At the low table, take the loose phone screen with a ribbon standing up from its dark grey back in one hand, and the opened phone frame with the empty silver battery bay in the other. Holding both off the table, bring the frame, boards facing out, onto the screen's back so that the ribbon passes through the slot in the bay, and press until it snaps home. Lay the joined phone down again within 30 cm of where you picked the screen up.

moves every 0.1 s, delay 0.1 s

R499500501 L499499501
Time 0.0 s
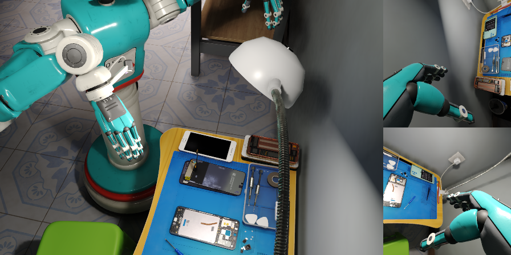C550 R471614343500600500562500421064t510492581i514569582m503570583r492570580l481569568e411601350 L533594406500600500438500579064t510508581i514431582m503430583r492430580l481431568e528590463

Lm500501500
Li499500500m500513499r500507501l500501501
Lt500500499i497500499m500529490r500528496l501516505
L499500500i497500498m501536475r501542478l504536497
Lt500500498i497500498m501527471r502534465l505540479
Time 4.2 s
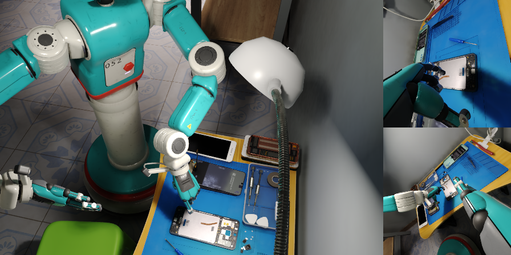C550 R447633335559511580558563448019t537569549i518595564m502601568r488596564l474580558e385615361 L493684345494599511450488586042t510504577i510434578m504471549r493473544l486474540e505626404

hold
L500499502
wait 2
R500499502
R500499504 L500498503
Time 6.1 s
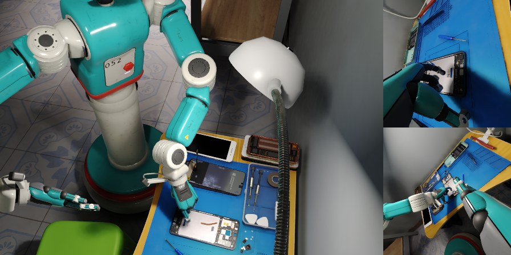C550 R446634335560508579559563449019t537569549i518595564m502601568r488596564l474580558e384615362 L492689345494599511451488586042t510504577i510434578m504471549r493473544l486474540e503631405

L500503502e495506501
L499503502e495506500
L499502502e495506500
L500502502e496506501
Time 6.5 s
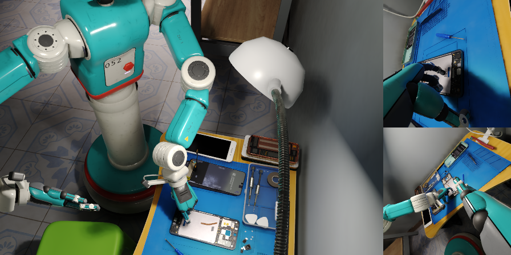C550 R446633335560508579559563449019t537569549i518595564m502601568r488596564l474580558e384615362 L492690345494599511451488586041t510504577i510434578m504471549r493473544l486474540e502633405

L500503502e495505500
L500499502e498500499
hold
hold
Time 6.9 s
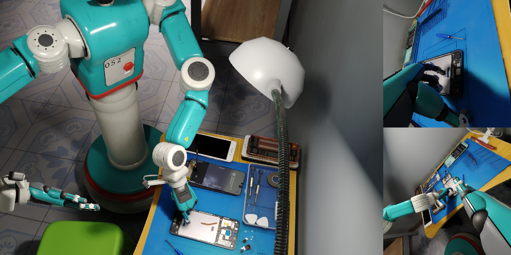C550 R446634335560508579559563449019t537569549i518595564m502601568r488596564l474580558e384615362 L492690345494599511451488586041t510504577i510434578m504471549r493473544l486474540e502634405

hold
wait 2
R496503500507502497500 L494499503
R491507499513504493500 L487499505e495507501
R489509499516504492500 L479499507e492511502
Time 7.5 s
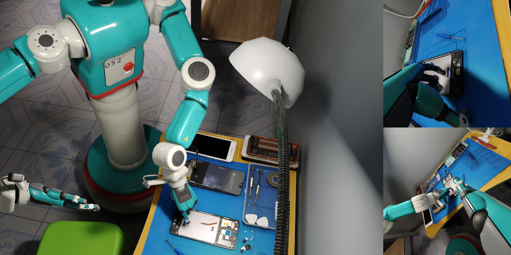C550 R445634335562500578560564452019t537569549i518595564m502601568r488596564l474580558e384616362 L491690346494599511451488586042t510504577i510434578m504471549r493473544l486474540e502635406

R490509499516504492500 L475499508e490510501
R490509499517504492500 L473499507e488508499
R490510499517504492500 L472500507i501503501e486508499
R490509500516504492500 L472500507i502504501e485508499
